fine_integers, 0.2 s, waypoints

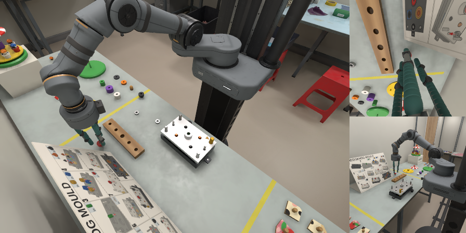R 618 -161 57, -1 0 -100, 77 64 -1, 38. Base. Camera 694 293 657, -48 -41 -78, -67 74 3
61796,-16093,5729,-13263,-28321,45,3817,0,0,0

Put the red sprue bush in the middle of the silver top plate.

61888,-15972,5644,-13292,-28416,42,3817,2,-2,0
